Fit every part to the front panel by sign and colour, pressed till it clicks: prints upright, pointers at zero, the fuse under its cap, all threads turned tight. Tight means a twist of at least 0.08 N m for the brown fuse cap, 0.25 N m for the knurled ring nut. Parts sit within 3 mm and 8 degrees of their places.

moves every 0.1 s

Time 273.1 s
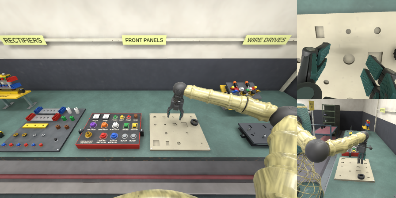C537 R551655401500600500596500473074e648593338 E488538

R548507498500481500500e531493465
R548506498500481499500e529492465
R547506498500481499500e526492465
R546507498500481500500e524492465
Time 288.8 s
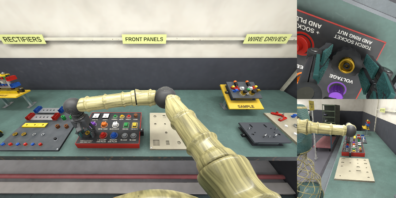C537 R403657363500600500401500485064e522593375 E488538

R499501501500450500500e500492501
R499501501500450500500e500493501
R500501501500449500500e501493501
R500502501500449500500e501493501
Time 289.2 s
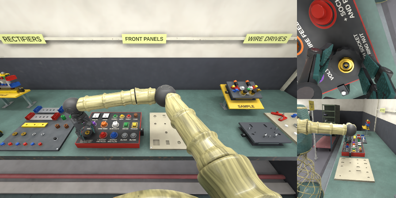C537 R403656363500600500440500420064e522590375 E488538

R500502501500450500500e500493501
R500502501500453500500e500494501
R499501501500471500500
R499501501500490500500
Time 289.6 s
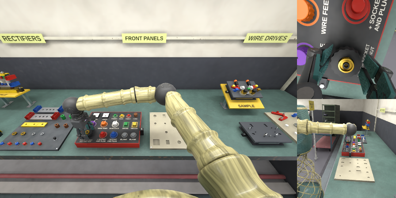C537 R403655363500600500491500400065e522588375 E488538

hold
hold
R500502501499501500460
R500502501499500500460
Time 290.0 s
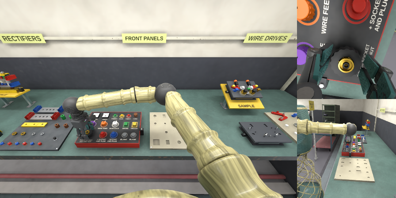C537 R403655363500600500491500400061e522588375 E488538

R500502501500500500460
R499502500500500500460
R499502500500504500490
R500502500500522500490e500500500
